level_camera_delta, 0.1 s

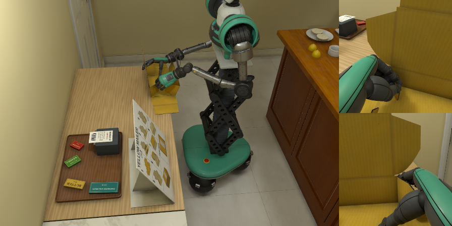R -110 1208 1765, -45 62 -64, -88 -42 22, 96, tips 18 -13 123, 21 105 124, 4 106 126, -13 107 122, -28 105 102. L -65 1166 1591, -45 75 48, 76 5 64, 0, tips 14 -43 123, 21 -51 125, 4 -49 125, -12 -51 122, -28 -53 109. Base. Camera 2126, 0 66 75, 100 0 0

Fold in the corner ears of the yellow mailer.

R501514498503501508499t479492493i502501500m500499500r500500500l500500500 L505470511495497502500t503489496i499508497m500502499r500500500l500500500 B500500500
